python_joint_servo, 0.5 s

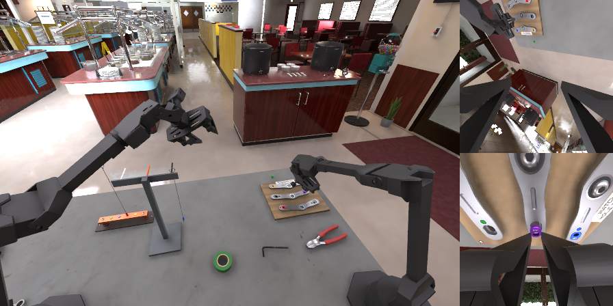R joints 21 25 94 -29 66 108, 499 -397 43, 13 -43 -89, 96 28 0, 13. L joints 47 22 45 1 65 47, 461 31 364, 49 -56 -67, 16 81 -56, 66. Camera -73 -6 684, 80 -6 -59, -7 -100 0
right.servo_j([0.370, 0.442, 1.645, -0.508, 1.149, 1.885])
right.gripper.move(0.013)
left.servo_j([0.823, 0.381, 0.794, 0.024, 1.130, 0.825])
left.gripper.move(0.066)

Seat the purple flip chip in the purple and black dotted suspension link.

right.servo_j([0.370, 0.449, 1.647, -0.512, 1.149, 1.891])
right.gripper.move(0.003)
